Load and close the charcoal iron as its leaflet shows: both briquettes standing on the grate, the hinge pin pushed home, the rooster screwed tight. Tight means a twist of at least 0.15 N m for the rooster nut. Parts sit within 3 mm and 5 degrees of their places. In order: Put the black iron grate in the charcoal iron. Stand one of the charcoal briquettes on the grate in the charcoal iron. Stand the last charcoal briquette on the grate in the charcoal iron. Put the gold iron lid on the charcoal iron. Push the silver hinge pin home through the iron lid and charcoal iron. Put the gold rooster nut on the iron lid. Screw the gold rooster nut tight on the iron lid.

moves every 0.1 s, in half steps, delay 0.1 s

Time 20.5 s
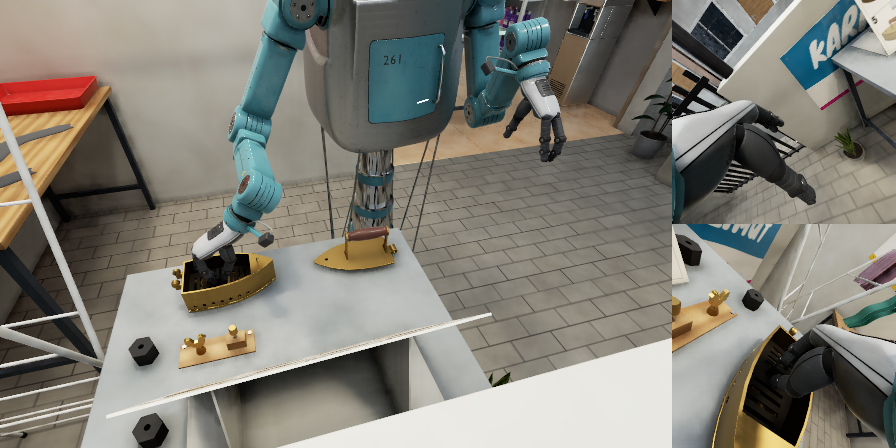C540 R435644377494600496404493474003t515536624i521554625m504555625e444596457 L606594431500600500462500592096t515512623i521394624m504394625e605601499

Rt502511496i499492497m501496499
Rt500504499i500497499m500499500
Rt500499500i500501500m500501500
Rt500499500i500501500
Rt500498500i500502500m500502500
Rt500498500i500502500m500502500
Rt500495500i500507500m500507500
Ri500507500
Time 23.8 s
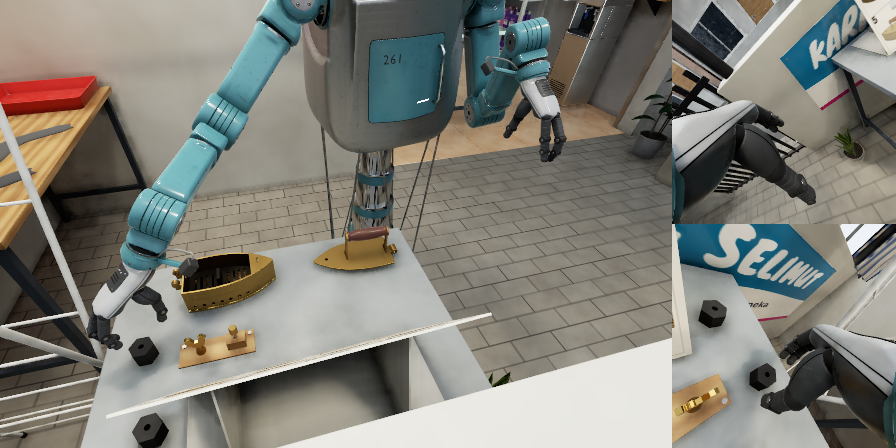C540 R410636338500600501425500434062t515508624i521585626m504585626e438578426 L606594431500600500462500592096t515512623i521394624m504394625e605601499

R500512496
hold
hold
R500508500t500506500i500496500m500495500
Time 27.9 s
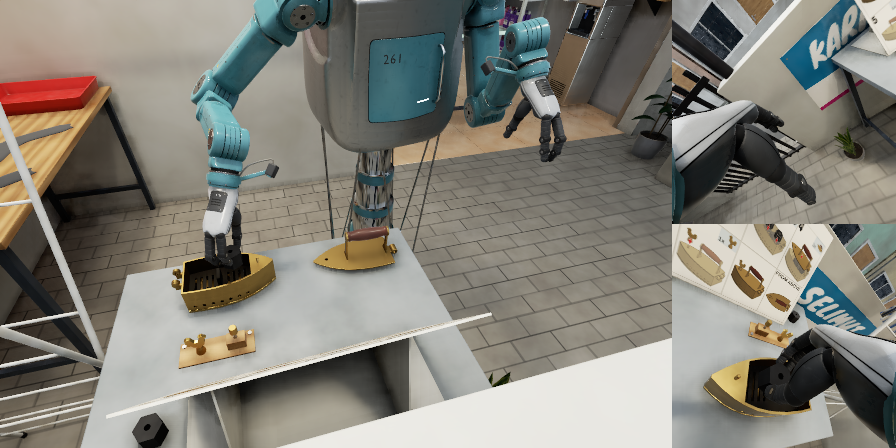C540 R444628379500600500476500403034t515520624i522569625m504569626e422580471 L606594431500600500462500592096t515512623i521394624m504394625e605601499

R499510497501500503500
R498522495504498506500e497498487
R498530495e499502488
R499534497
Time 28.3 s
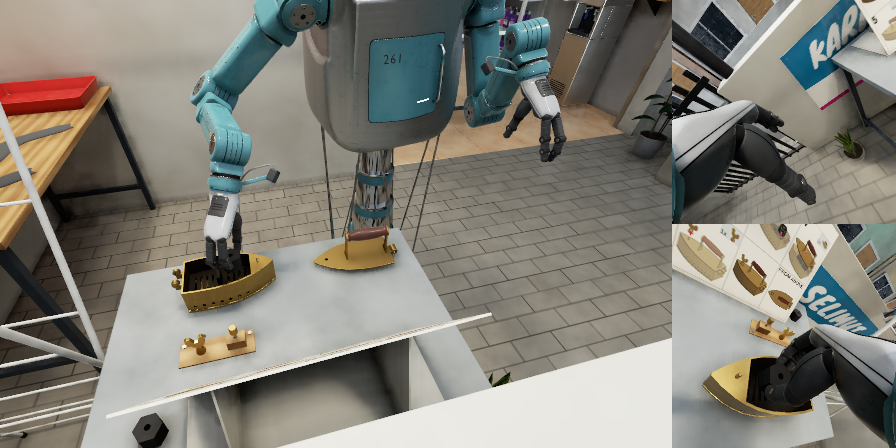C540 R444631379497600502477501403034t515520624i522569625m504569626e422580470 L606594432500600500462500592096t515512623i521394624m504394625e605601499

R500536500
R500534500i499493499m501494498
R500526500
R500516500
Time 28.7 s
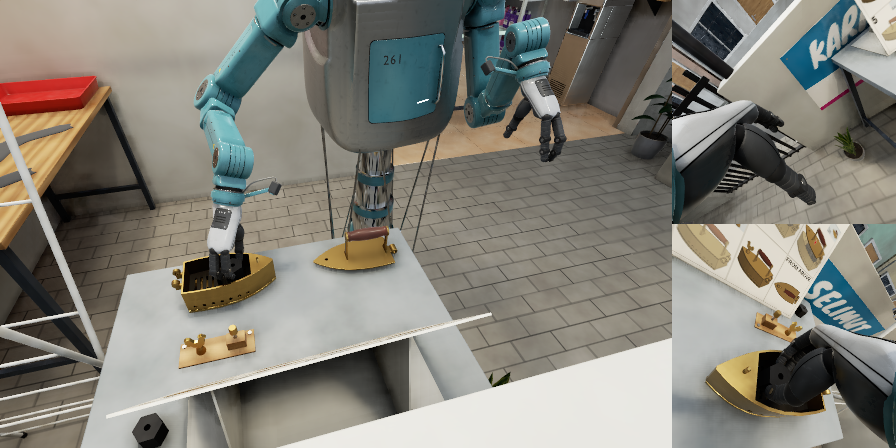C540 R444638379497600502477501403034t515520624i521569626m504568626e424582469 L606594432500600500462500592096t515512623i521394624m504394625e605601499

R500510500
R500506500
hold
hold
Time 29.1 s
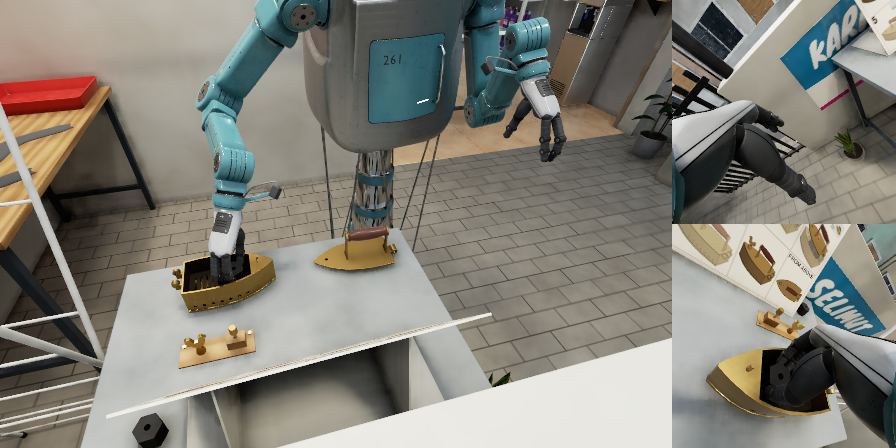C540 R444640379497600502477501403034t515520624i521568626m504568625e425583470 L606594432500600500462500592096t515512623i521394624m504394625e605601499

Rt500506499i500497499m500497499
Rt500501500i500499500m500499500
Rt500499500i500501500m500501500
Rt500499500i500502500m500502500
Rt500498500i500503500m500503500
Rt500497500i500503500m500503500
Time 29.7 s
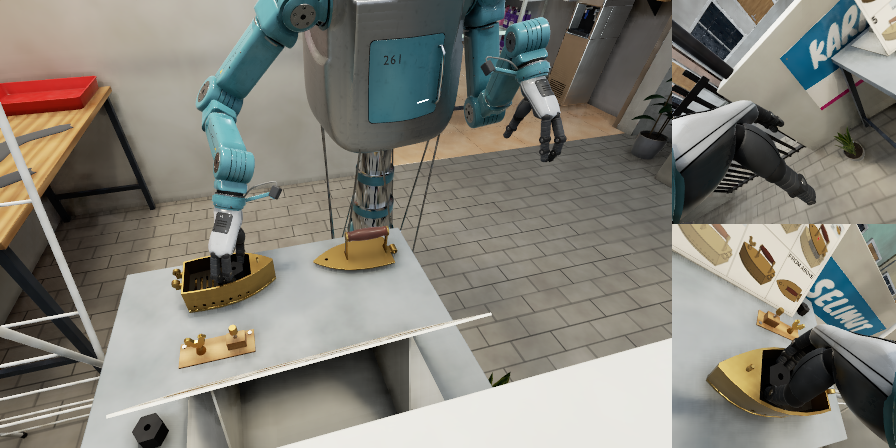C540 R444640379497600502477501403037t515518625i521570626m504570626e425583470 L606594432500600500462500592096t515512623i521394624m504394625e605601499

Rt500497500i500503500m500503500
Rt500499500i500504500m500504500
Rt500501500i500505500
hold
R501492498i500505500
R501476498t500501500
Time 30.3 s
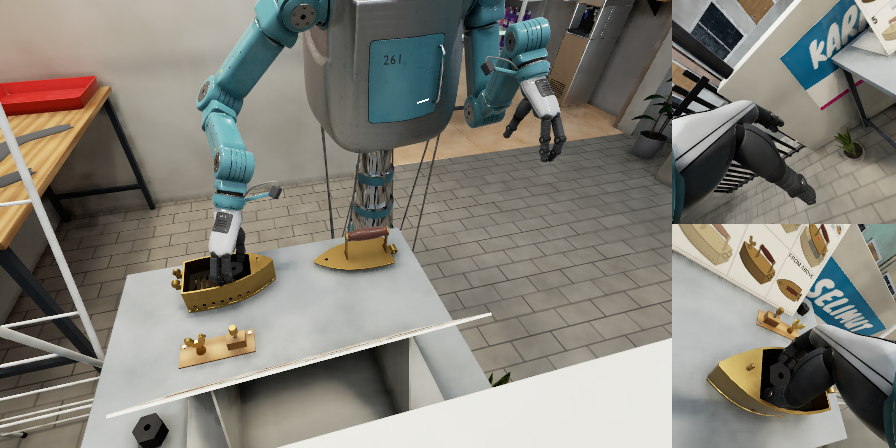C540 R443640379497600502477501403043t515516625i521573626m504575626e425583470 L606594432500600500462500592096t515512623i521394624m504394625e605601499

R501464498i500504500
R500460500t500501500i501500500
R498468499i500498500
R500484500t500501500
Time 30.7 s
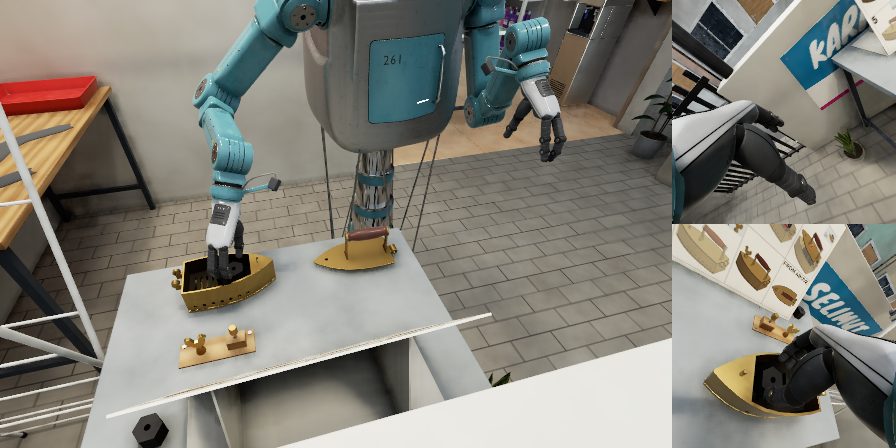C540 R444634378497600502477501403045t515517625i521578626m504575626e423581469 L606594431500600500462500592096t515512623i521394624m504394625e605601499

hold
Ri500499500
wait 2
R499500502 B500499501
R500500504 B499498502
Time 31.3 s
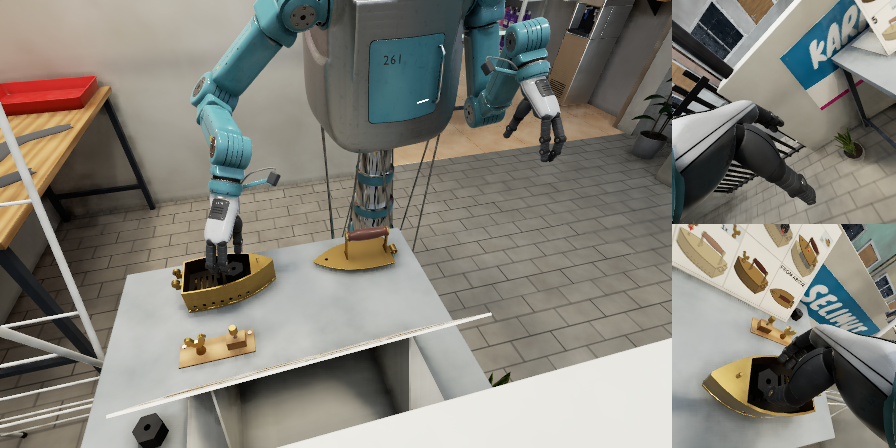C540 R444632378497600502477501403043t515518625i521575626m504575626e422581469 L606594432500600500462500592096t515512623i521394624m504394625e605601499

R502500505 B499496503
R503500508500502500500 B499495504
R503500508 B499494506
R504500511500504500500 B498493508
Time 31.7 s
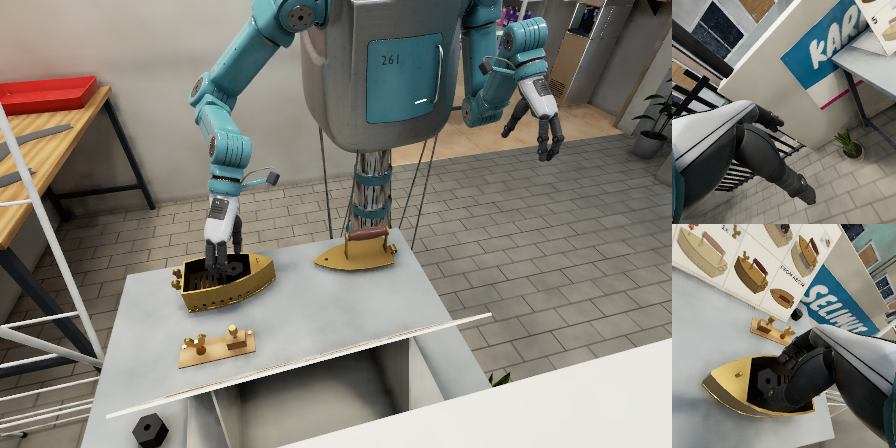C540 R443632379497600502477501403043t515518625i521575626m504575626e421581469 L605594432500600500461500592096t515512623i521394624m504394625e604601499

R505500513500504500500 B497491509
R504502515500504500500 B497490509
R505500518500504500500 B497489510
R506500519501504498500 B497488511
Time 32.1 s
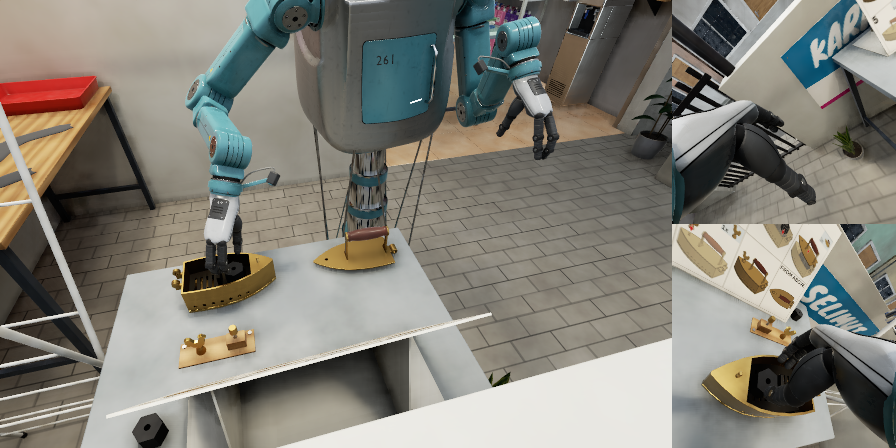C540 R443632379497600502477501403043t515518625i521575626m504575626e419582468 L603594434500600500458500591096t515512623i521394624m504394625e600601501

R506500519500506500500 B497487513
R506500521500506500500 B497486513
R507502521500506500500 B497485514
R506500523500506500500 B496485514
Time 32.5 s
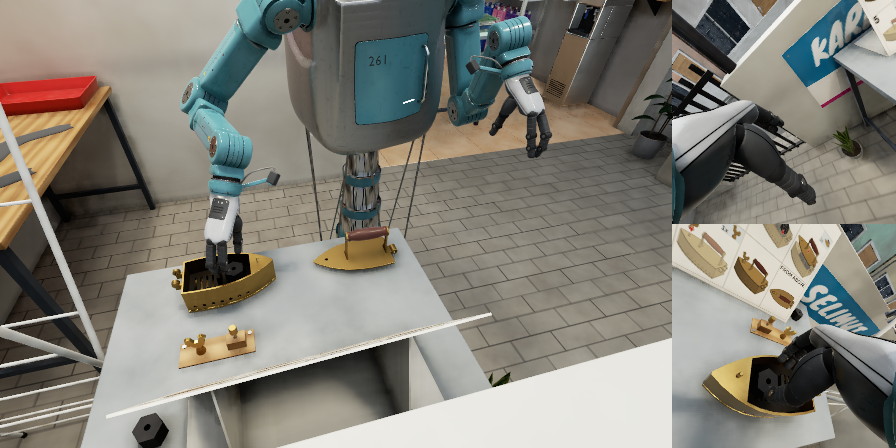C540 R444632379497600502477501403043t515518625i521575626m504575626e416583467 L599594436500600500455500589096t515512623i521394624m504394625e594601502

R508500524500506500500 B496485515
R508500524500506500500 B496484515
R508502524502506501500 B496484516
R508502524500506500500 B496484516
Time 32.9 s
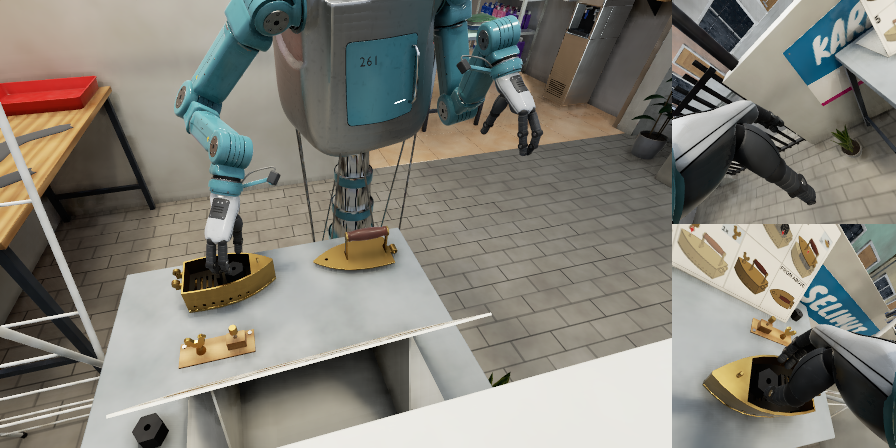C540 R444632379497600502478501403043t515518625i521575626m504575626e412584465 L595594438500600500451500587096t515512623i521394624m504394625e587601504

R508500524500506500500e503500517 B496484515
R508498524500506500500 B496484515
R506500523500506500500 B496484515
R508500524501506498500 B496485515
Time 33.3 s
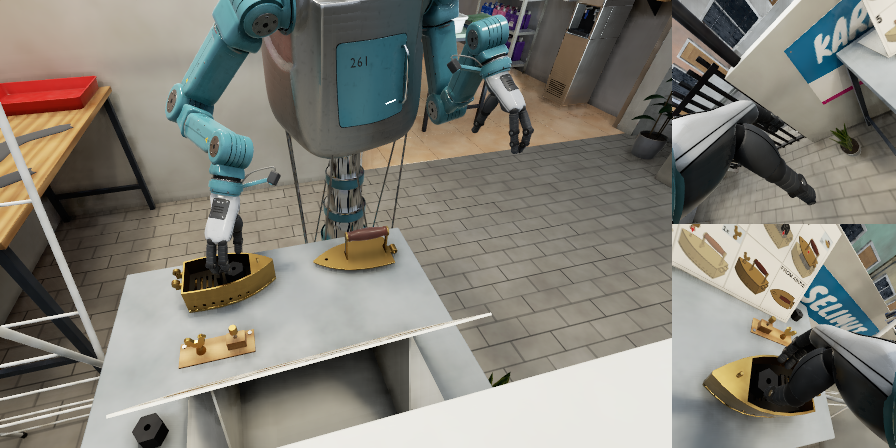C540 R444631379497600501478501402043t515518625i521575626m504575626e408584462 L591594440500600500447500585096t515512623i521394624m504394625e579601506

R507500521500506500500 B497486514
R508500520500506500500 B497486513
R508502520502506501500 B497486512
R506500519502506501500 B497487512
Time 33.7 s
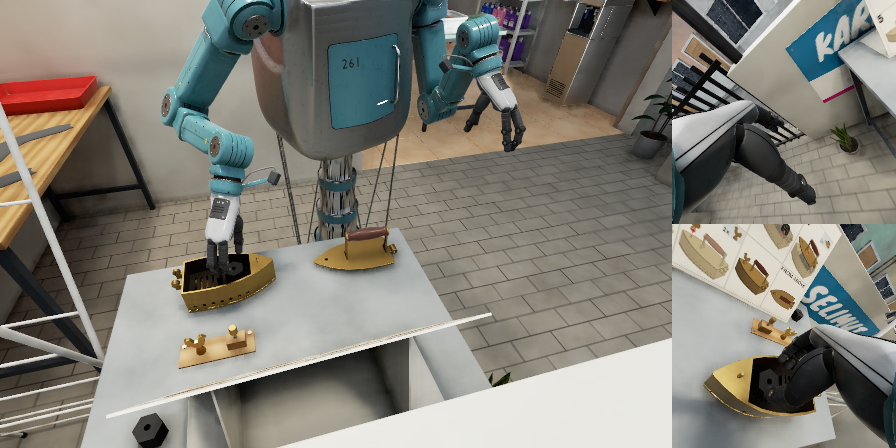C540 R444632379497600501478501403043t515518625i521575626m504575626e405585460 L587594441500600500444500583096t515512623i521394624m504394625e573601507

R505500516500504500500 B497489511
R505500516500504500500 B497490510
R504500515500504500500 B498491509
R503500513 B498492508
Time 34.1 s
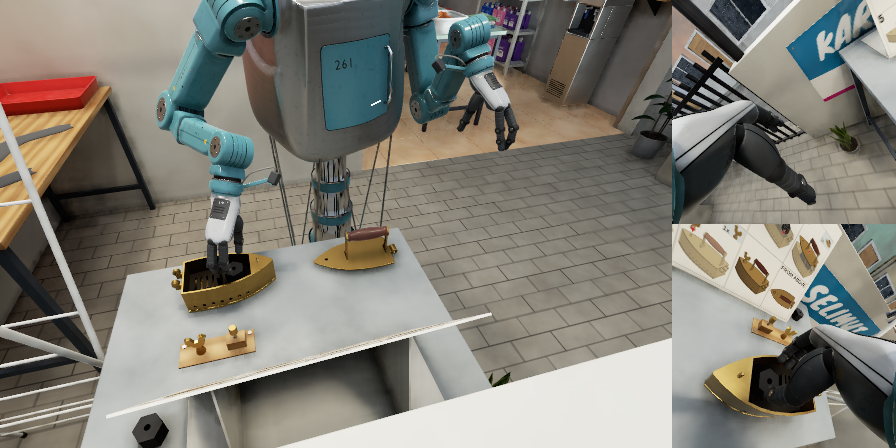C540 R444632379497600502477501403043t515518625i521575626m504575626e403586457 L584594443500600500441500580096t515512623i521394624m504394625e567601508

R503500508500502500500 B498494506
R503500508500502500500 B498495505
R504500506500502500500 B499496503
R503500504 B500497502
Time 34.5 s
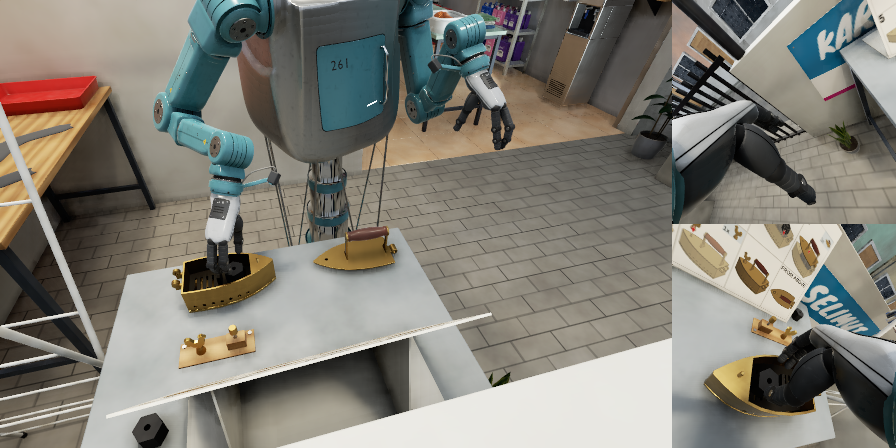C540 R444632379497600502478501403043t515518625i521575626m504575626e401587457 L582594443500600500439500579096t515512623i521394624m504394625e564601508

hold
hold
hold
hold
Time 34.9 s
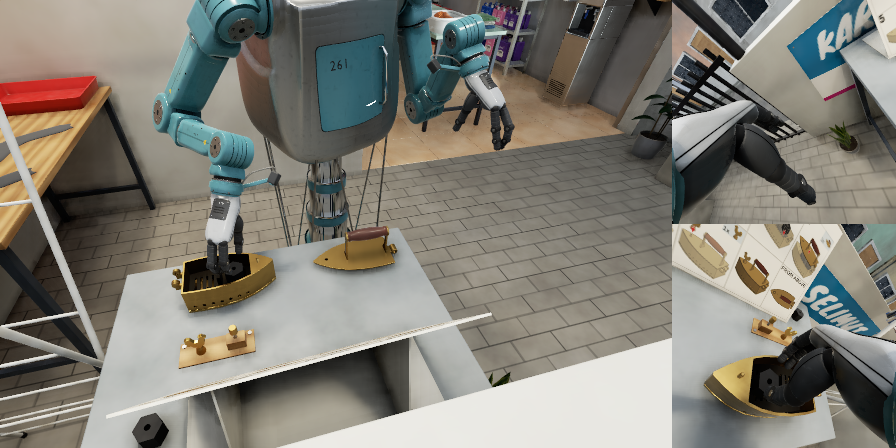C540 R444632379497600502478501403043t515518625i521575626m504575626e401587456 L582594443500600500439500579096t515512623i521394624m504394625e563601508

hold
R493488479500496500500t500498500i500502500m500502500
R484476455499490502500t500493500i500507500m500508500
R476476426498484504500t500491500i500510500m500509500
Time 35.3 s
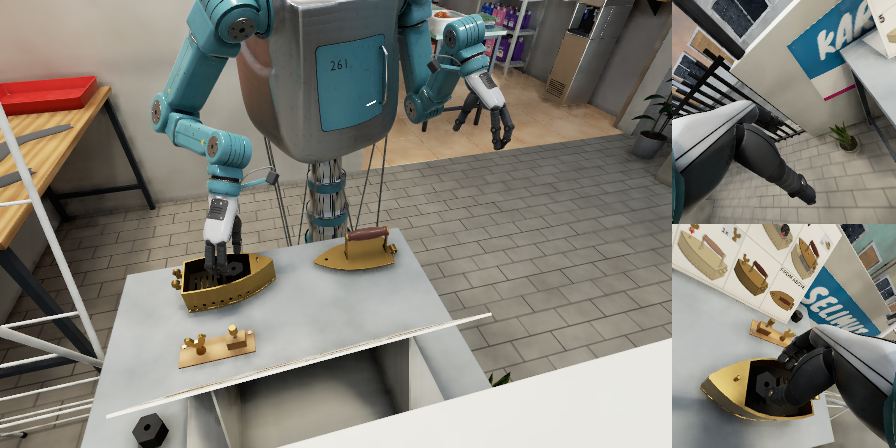C540 R443630376497600502479501402045t515517625i521576626m504577626e401587455 L582594443500600500439500579096t515512623i521394624m504394625e563601508

R469484405498480504500
R465490394498480504500t500496500
R466494392498480504500i500501500
R469500391498480504500e485470417
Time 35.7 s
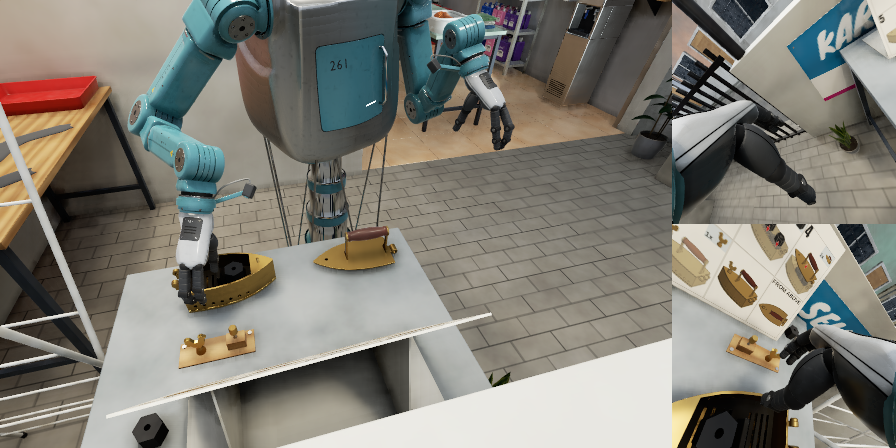C540 R437627356494600501493500400061t515509625i521585626m504585626e396583440 L582594443500600500439500579096t515512623i521394624m504394625e563601508

R469504391498478504500
R469508391498478504500
R471510392498480504500
R473514391497480505500
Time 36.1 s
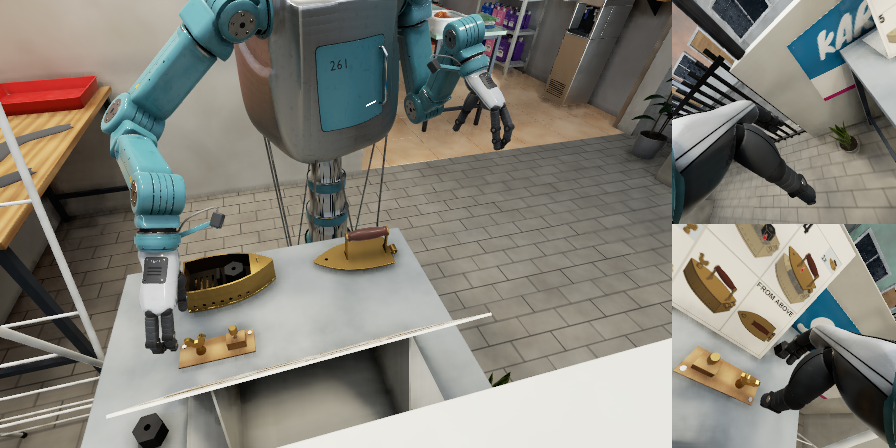C540 R430628334491600499508500400062t515508625i521585626m504585626e394577423 L582594443500600500439500579096t515512623i521394624m504394625e563601508

R478520391497480505500
R481530393498478504500
R488538401500480504500
R502544428498482504500
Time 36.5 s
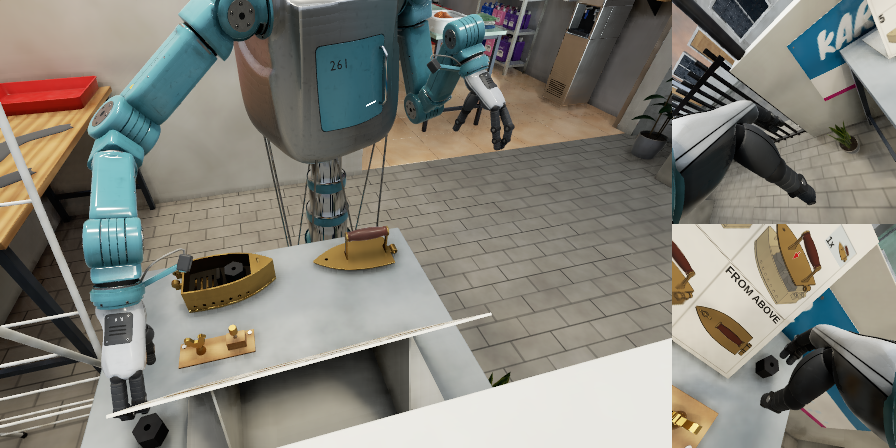C540 R425633311489599498523500403062t515508625i521585626m504585626e400572405 L582594443500600500439500579096t515512623i521394624m504394625e563601508

R518544458498486504500
R518532482498492504500
hold
hold
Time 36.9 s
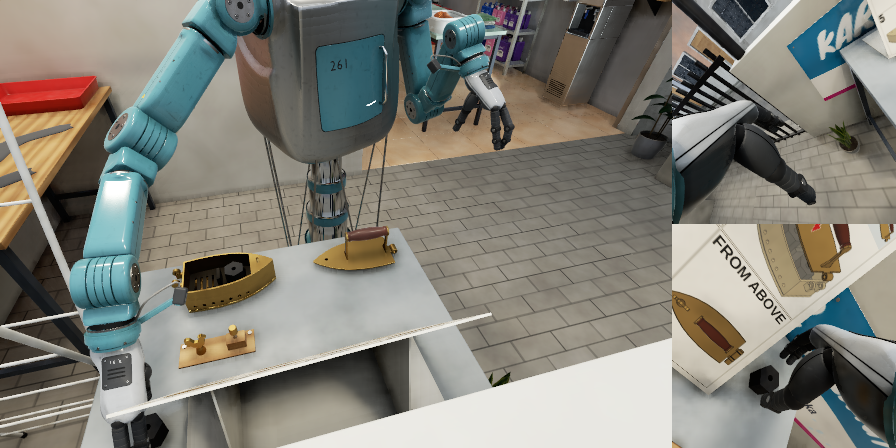C540 R427640303487599496530500405062t515508625i521585626m504585626e411573395 L582594443500600500439500579096t515512623i521394624m504394625e563601508

hold
hold
hold
R502502501
hold
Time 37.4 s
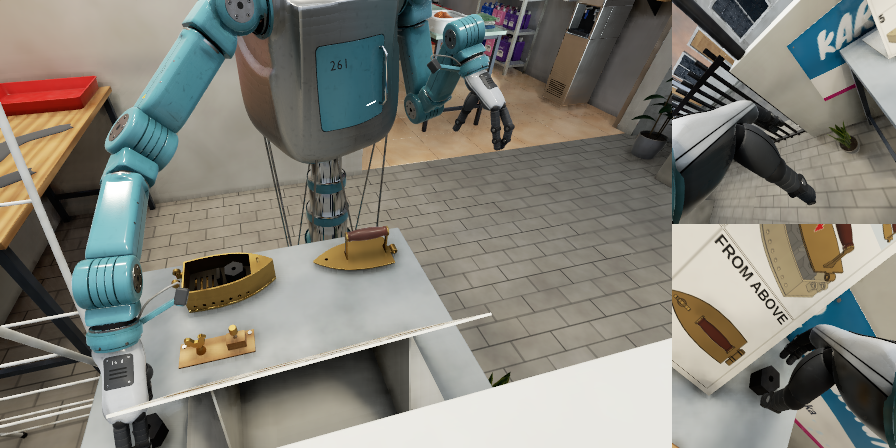C540 R427640303487599496530500405062t515508625i521585626m504585626e411573395 L582594443500600500439500579096t515512623i521394624m504394625e563601508

hold
hold
R500508500t500505500i500496500m500495500
R499516502
R499522502i500496500m500495500
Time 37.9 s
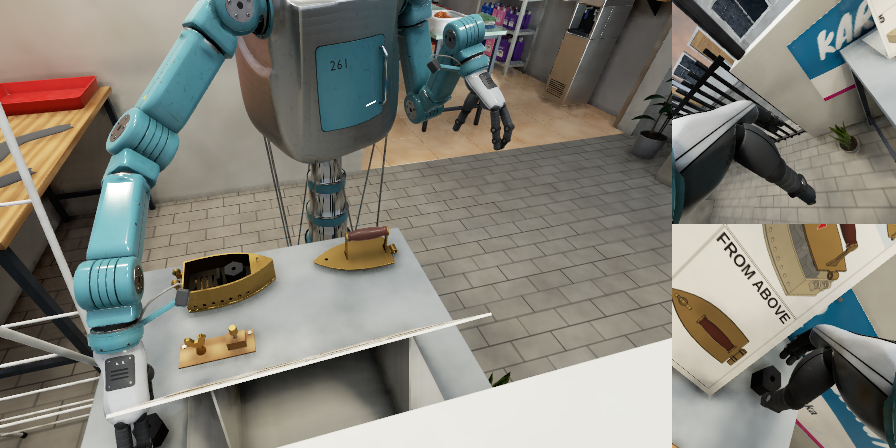C540 R427641303487599496530500405058t515511625i521583626m504582626e412573395 L582594443500600500439500579096t515512623i521394624m504394625e563601508

R500522500t500504500i500495500m500494500
R501520498t500504500i500495500m500494500
R500516500t500504500i500495500m500494500
Rt500504500i500494500m500494500
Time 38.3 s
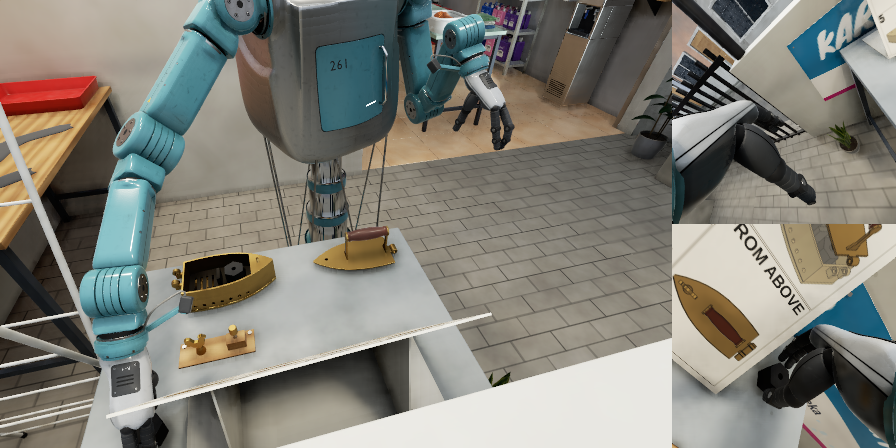C540 R427646303487599496531500405046t515515625i521578626m504575626e414575395 L582594443500600500439500579096t515512623i521394624m504394625e563601508

Rt500504500i500494500m500494500
Rt500504500i500494500m500494500
Rt500505500i500494500m500494500
Rt499500500i500494500m500499499
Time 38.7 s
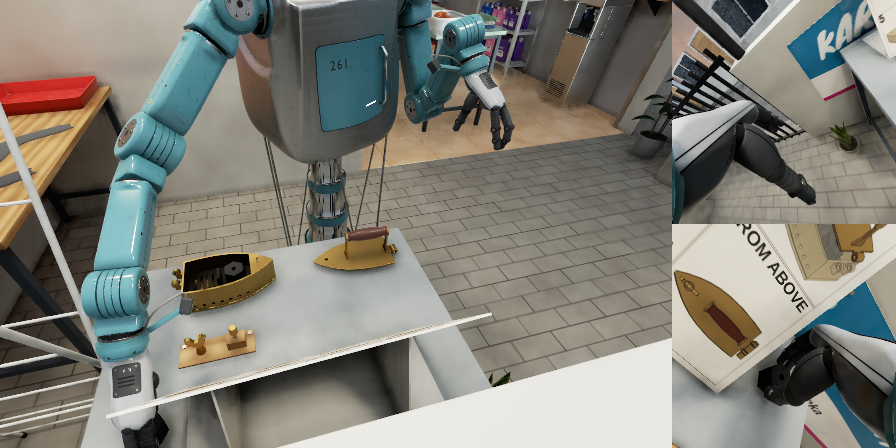C540 R427646303487599496531500405036t516519625i521571626m504569626e415575395 L582594443500600500439500579096t515512623i521394624m504394625e563601508

Rt500502500i500498500m500498499
R500502500t500507499i500497499m500497499
Rt501512498i500496499m500496499
Rt501514497i500494498m500495498
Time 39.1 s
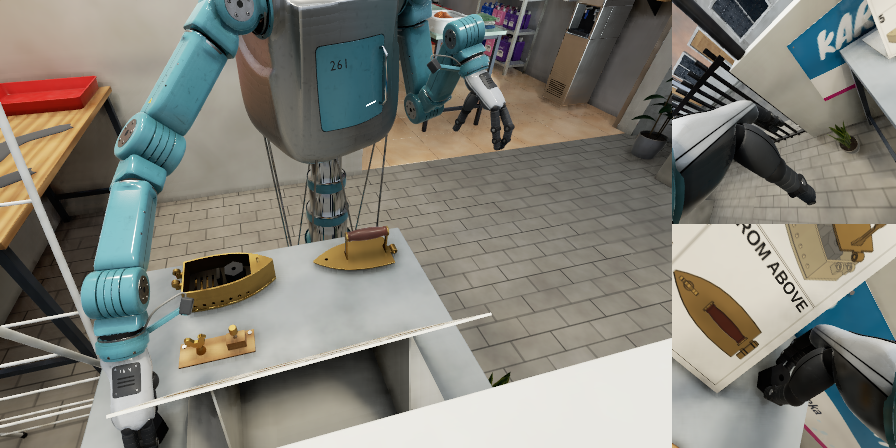C540 R427646303486599496530500405035t515519625i521568626m504568626e415575395 L582594443500600500439500579096t515512623i521394624m504394625e563601508

hold
Rt500512498
R495486502500502500500
R487464505500506500500m500495499
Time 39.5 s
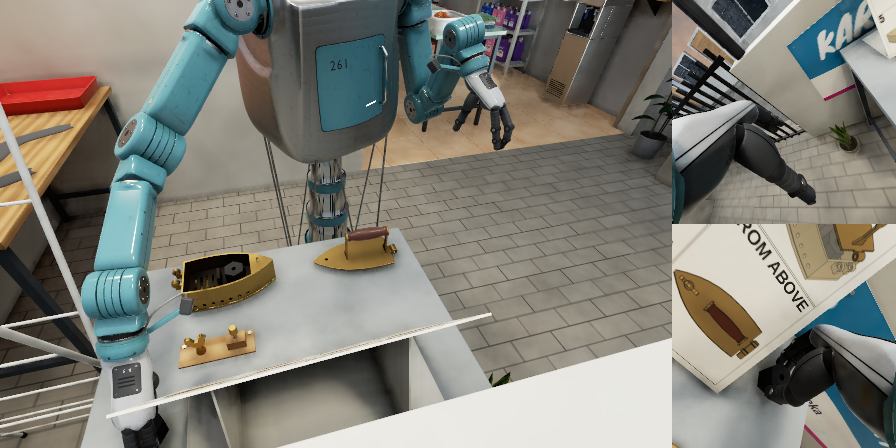C540 R427646303487599496530500405034t516520624i521569625m504568625e415575395 L582594443500600500439500579096t515512623i521394624m504394625e563601508

R478444523500512500500
R478436554500518500500
R484438579501520498500
R493448597501520498500e427486576
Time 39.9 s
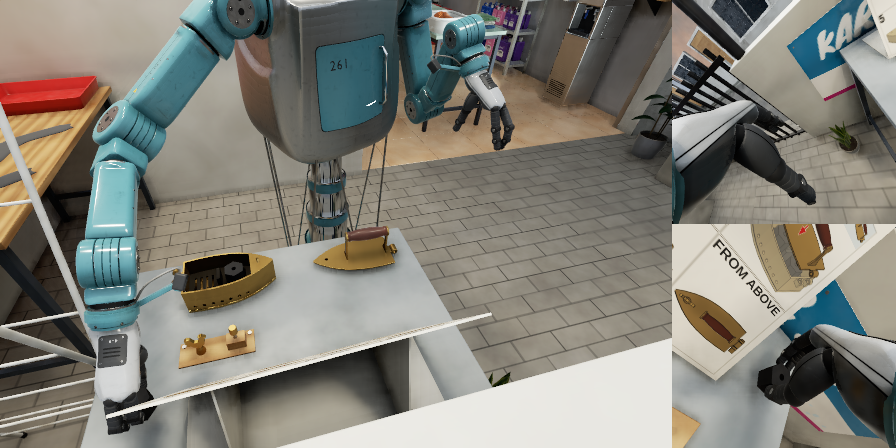C540 R423635310486599497521500402034t515520624i521569625m504568626e404572400 L582594443500600500439500579096t515512623i521394624m504394625e563601508

R500460605500522500500
R504468611502524501500
R505474612502524501500
R505480612502522501500
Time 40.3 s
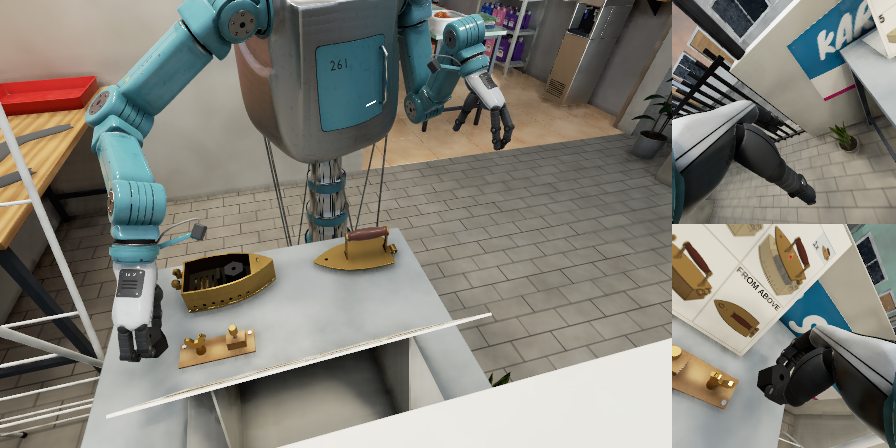C540 R423626332486599499506500400034t515520624i521568625m504568626e392571417 L582594443500600500439500579096t515512623i521394624m504394625e563601508

R508486611502522501500
R512492613503522499500
R513498613503524499500
R513504613502524501500
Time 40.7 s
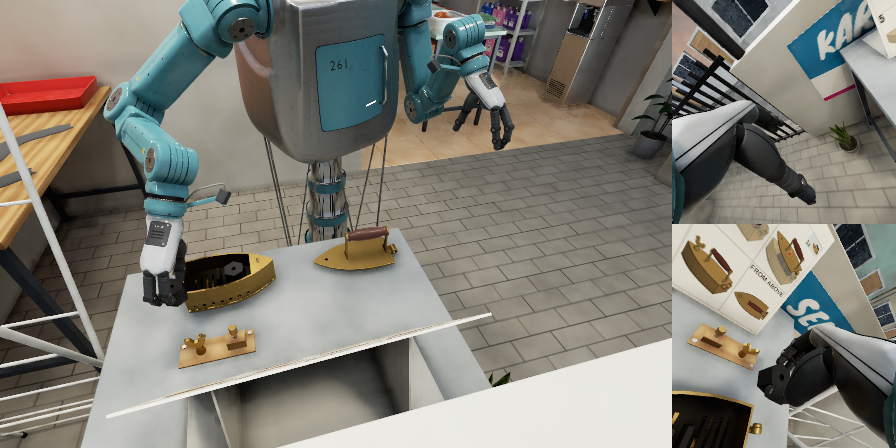C540 R425623355486599501490500401034t515520624i521568625m504568626e389575435 L582594443500600500439500579096t515512623i521394624m504394625e563601508

R512514597502520501500e510512576
R510526571500514500500e512510557
R507528541501510498500
R502516519
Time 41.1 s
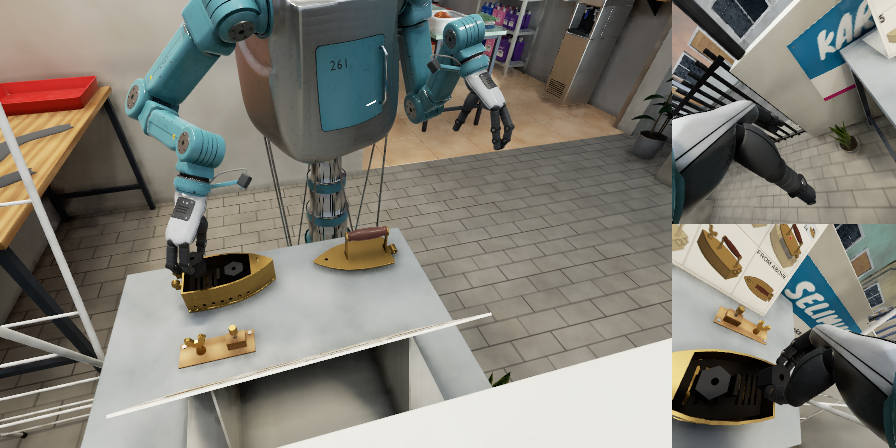C540 R427627373486599502477499403034t515520624i521568625m504568626e391578451 L582594443500600500439500579096t515512623i521394624m504394625e563601508

R502504505
R502500501502500501500
hold
hold
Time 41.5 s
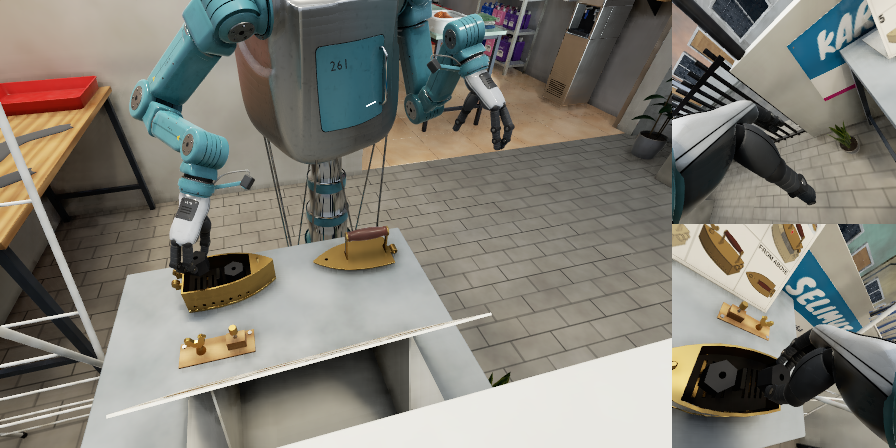C540 R428628374487599503476500403034t515520624i521569625m504568626e392579453 L582594443500600500439500579096t515512623i521394624m504394625e563601508

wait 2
R498500499
Rt502512498
R498500499
hold
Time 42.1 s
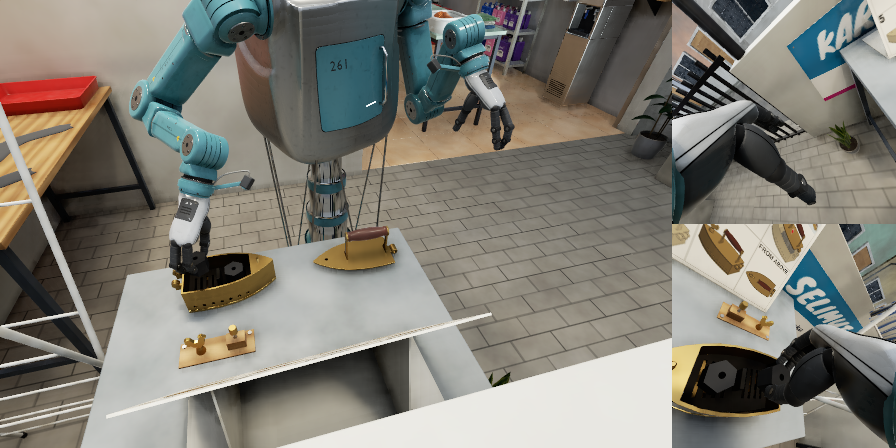C540 R428628374487599504476500403034t515520624i521569625m504568626e392579453 L582594443500600500439500579096t515512623i521394624m504394625e563601508

hold
R499508497500496504500
R500520496501492507500
R502530496
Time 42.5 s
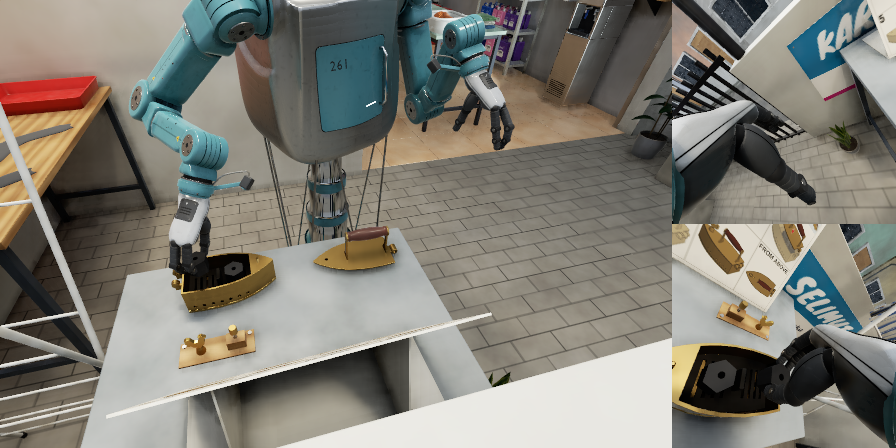C540 R427629374486599504477500403034t517520625i521569625m504568626e392579452 L582594443500600500439500579096t515512623i521394624m504394625e563601508

R501534498499496502500
R499536502t500512498
R499534502
R500526500
